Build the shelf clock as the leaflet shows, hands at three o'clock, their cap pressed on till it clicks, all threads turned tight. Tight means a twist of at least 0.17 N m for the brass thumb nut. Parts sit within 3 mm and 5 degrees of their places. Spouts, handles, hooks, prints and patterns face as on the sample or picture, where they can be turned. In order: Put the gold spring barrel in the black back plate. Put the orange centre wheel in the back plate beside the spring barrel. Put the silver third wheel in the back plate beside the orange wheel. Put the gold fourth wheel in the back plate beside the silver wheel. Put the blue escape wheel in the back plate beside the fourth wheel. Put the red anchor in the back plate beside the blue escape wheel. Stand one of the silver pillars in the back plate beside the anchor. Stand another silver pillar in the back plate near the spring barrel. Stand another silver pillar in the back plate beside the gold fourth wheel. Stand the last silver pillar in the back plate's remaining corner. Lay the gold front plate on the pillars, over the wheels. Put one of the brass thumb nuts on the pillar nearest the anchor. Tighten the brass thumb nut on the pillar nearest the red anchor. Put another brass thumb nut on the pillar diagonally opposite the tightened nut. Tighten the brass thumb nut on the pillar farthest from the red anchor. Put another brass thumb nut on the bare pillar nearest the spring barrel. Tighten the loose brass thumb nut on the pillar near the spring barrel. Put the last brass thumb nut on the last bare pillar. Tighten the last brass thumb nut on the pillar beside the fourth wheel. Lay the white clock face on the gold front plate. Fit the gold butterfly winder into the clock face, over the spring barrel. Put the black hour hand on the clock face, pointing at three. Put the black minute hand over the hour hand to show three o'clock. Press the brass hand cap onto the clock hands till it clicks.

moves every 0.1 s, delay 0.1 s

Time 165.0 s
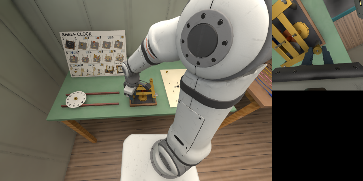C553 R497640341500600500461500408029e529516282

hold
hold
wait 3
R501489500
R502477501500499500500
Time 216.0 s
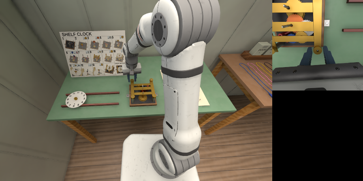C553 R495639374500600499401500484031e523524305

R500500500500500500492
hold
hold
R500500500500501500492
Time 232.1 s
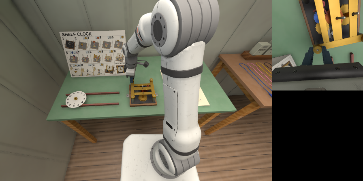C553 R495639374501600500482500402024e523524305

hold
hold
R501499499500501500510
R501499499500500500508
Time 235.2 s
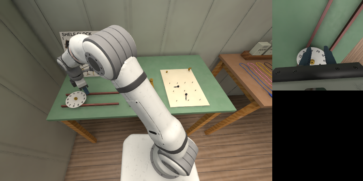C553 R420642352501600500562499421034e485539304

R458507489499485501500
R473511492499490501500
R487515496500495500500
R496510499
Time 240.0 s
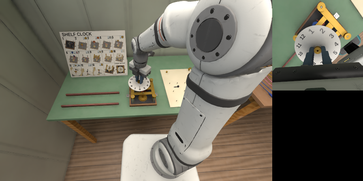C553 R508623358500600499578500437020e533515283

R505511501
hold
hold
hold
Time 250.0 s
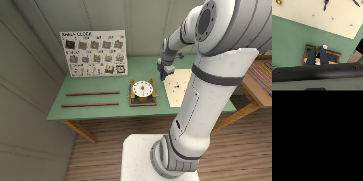C553 R542631370501600499542499409010e540518294

R456492469500503501500
R457492469499503501500
R460493471499502501500
R465495475500502500500
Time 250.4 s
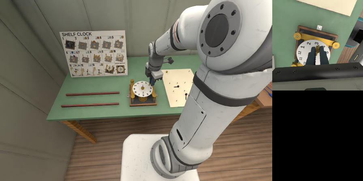C553 R523628356501600500538499408010e536515282

R477503484
R489511493
R496510499499500501500
hold
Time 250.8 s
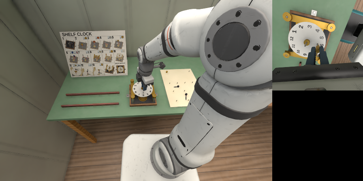C553 R513629349501600500536499407010e535514278

hold
hold
R500503500500501500500
R500506500501501500500
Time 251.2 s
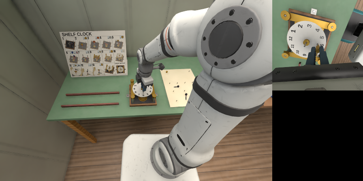C553 R513630349500600499537499407010e535515279

R501508500
R500508501
R500509501
R500510500
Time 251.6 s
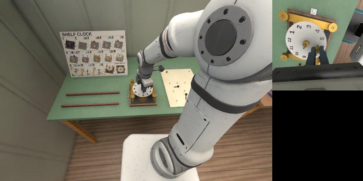C553 R513633349500600500536500407010e534515280

hold
R500502500
R500500500
hold
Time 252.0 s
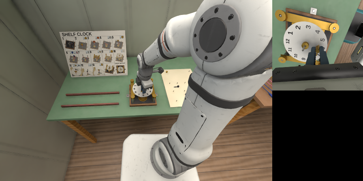C553 R513636349500600500536500407010e534515282

R500500500500500500510
R500500500500500500508
hold
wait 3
R500489500
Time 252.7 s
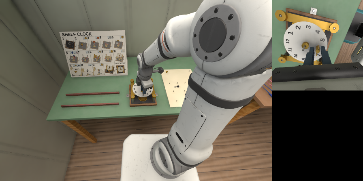C553 R513636349500600500536500407018e533515282

R502479500
R509475503500501500500
R518479508500503500510
R531493513500505500500
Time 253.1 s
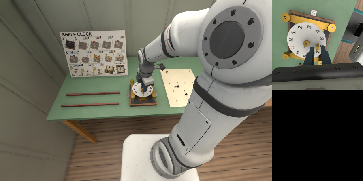C553 R514629350500600500535500406018e535514278

R541507516500505500500
R546515519499506499500
R548517520500506499500
R548517519500506500500
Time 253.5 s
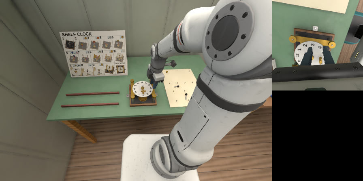C553 R530630356500600499528499404028e537515282

R548517519500507500500
R548517520500507499500
R548517520500506499500
R548517519500506499500
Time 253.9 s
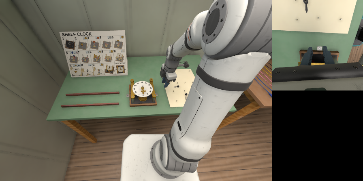C553 R550637364500600499519499402028e542518294

R548517520500506499500
R546518519500506499500
R543518517500506500500
R530519512501504500500
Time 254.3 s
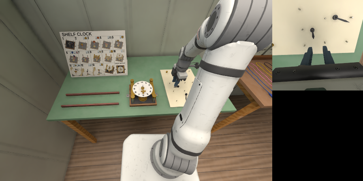C553 R570644372500600499510499400028e551523306

R517518507501502499500
R506511503500501499500
hold
hold
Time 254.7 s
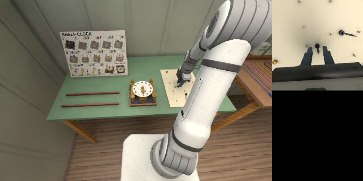C553 R579651376500600499506499400028e556528313

hold
hold
R500506500
R500511500501500500500
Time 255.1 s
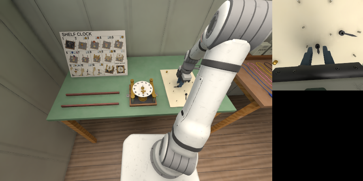C553 R579651376500600499506499400028e556528313

R500514500
R500512500
R500507500
hold
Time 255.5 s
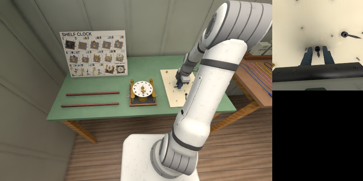C553 R579656376500600500506500400028e557530316

hold
R500500500500500500472
hold
hold
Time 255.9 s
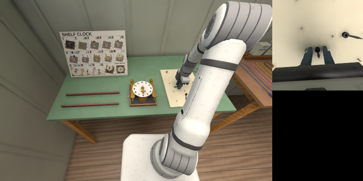C553 R579657376500600500506500400028e557530316

hold
hold
hold
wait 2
R500488500
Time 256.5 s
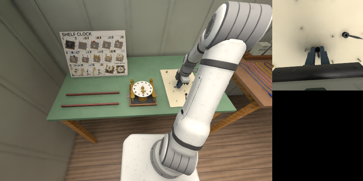C553 R579657376500600500506500400013e557530316

R497477499500498500500
R484469495500493500500
R470469492500488500500
R460474489500484500500
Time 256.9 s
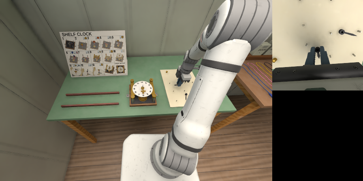C553 R576649375500600500510500400013e554526311

R455481488500482500500
R453484488499481500500
R453484488499481500500
R453484487500481501500
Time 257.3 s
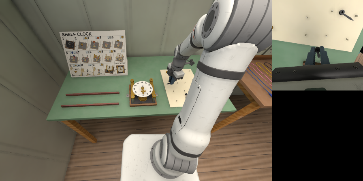C553 R558640370501600500535499406013e545520300

R453484487500481501500
R453484488499481500500
R453484488499481500500
R453484488500481501500
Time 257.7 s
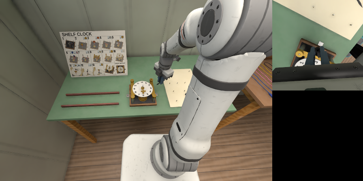C553 R538633365501600500559499420013e539517291

R454484488500481501500
R458486489499483501500
R464489491499486501500
R477500494500491501500
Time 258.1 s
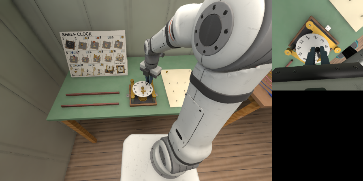C553 R519626360501600499579499438013e535516284

R488509497500492500500
R496509500500478500500
R499503500500462500500
R500500500500454501500
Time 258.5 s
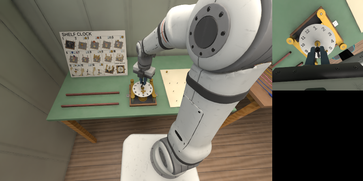C553 R512628358501600499590499456013e533516285

R500499500500452500500
R500500501500451500500
R500500500500451500500
R500500500500452500500
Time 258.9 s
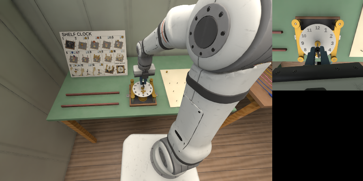C553 R512628358500600499597500524013e533516285

R500500500500452500500
R500499500500451500500
R500499500500451500500
R500500500500451500500
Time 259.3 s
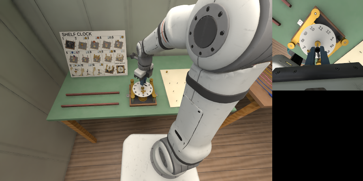C553 R512628358500600499558501582013e533516285

R500500500500455500500
R500500500500471500500
hold
hold
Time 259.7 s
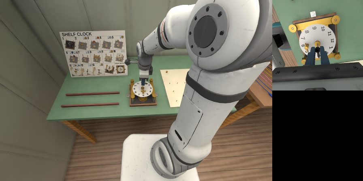C553 R512628358500600499501501600013e533516285

hold
R501503500
R501506500500499500500
R500508500
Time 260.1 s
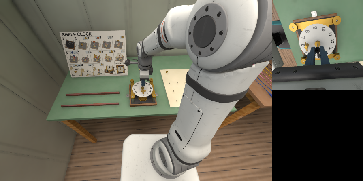C553 R512629358501600499500501600013e533516285

R500509500
R500512499
R500515500
R500516500
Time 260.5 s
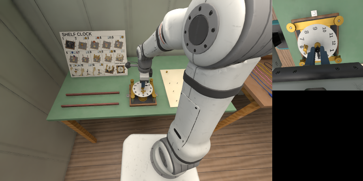C553 R512633358500600499499501600013e532517288

R500514500
R500509499
hold
hold
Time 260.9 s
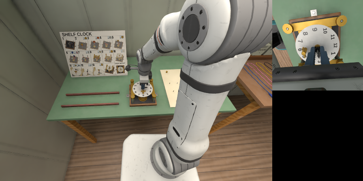C553 R512637358500600499499501600013e531517291

R500503500500500500510
R500503500500500500508
hold
hold
hold
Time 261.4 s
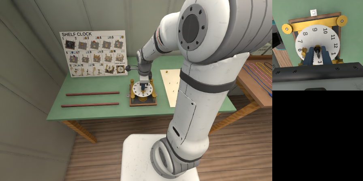C553 R512638358500600499499501600021e531518291

hold
R500489500
R502478500500501500500
R510469499500504500500
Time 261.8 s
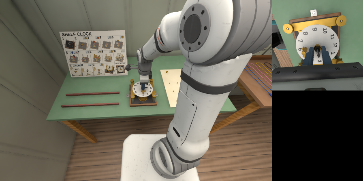C553 R512635358500600499499501600021e532517290

R519470500500508500500
R531483500500512500500
R541499500500516500507
R546510500500518500500
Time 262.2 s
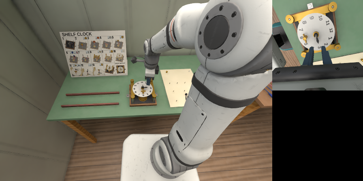C553 R522626358500600499513501599021e535515283

R547514500500518499500
R548516500500518499500
R548516500500518499500
R548516500500519500500
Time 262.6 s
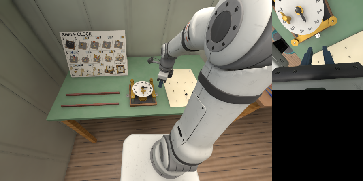C553 R542632358500600499539501592028e539516284

R547516500500519500500
R548516500500518499500
R548516500500518499500
R548515500500518499500
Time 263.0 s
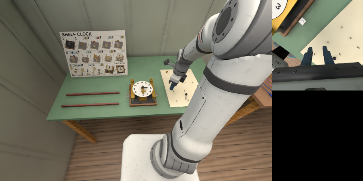C553 R562638358499600499562501578028e545517290

R547516501500519499500
R546517500500518499500
R543518500500516499500
R531518500500512499500
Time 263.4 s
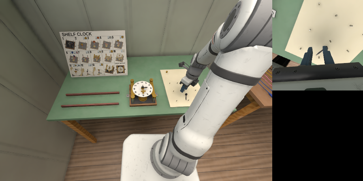C553 R582645358499600499581501559028e553520297

R517517500500510500500
R507511501500520500500
R502504500500533499500
R500500500500539499500
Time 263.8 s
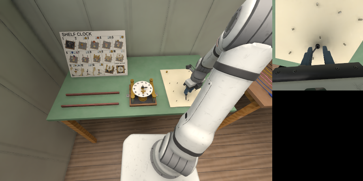C553 R589651358499600499593501536028e559523303

R499499500500540500500
R500500500500541500500
R500500500500539500500
R500500500500524500500
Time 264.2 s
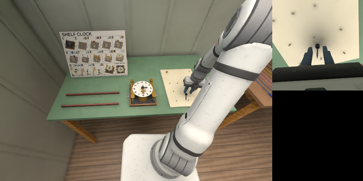C553 R589651358500600499598500478028e559523303

R500500500500509500500
hold
hold
R500505500
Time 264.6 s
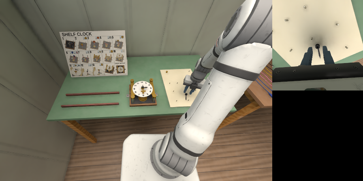C553 R589651358500600499593500464028e559523303

R500511500
R500514500
R500512500
R500507500
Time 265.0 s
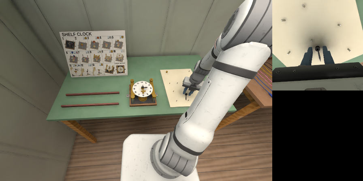C553 R589656358500600499593500464028e561525305

hold
hold
R500500500501500500472
hold
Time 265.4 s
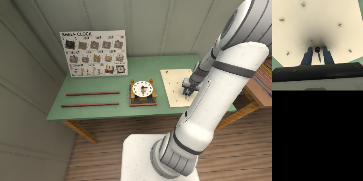C553 R589657358500600499593500464028e561526307

hold
hold
hold
hold
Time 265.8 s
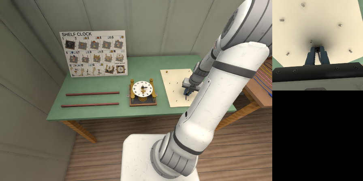C553 R589657358500600500593500464013e561525306

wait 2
R499489500500499500500
R496477500500498500500
R484470499500494500500
R471470500499489500500
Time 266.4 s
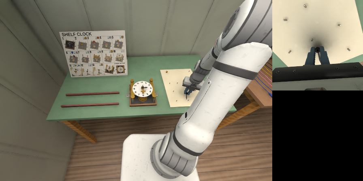C553 R588652358500600500594500465013e559524303

R461476500499485500500
R455483500500482500500
R453486500500481501500
R453486500500481501500
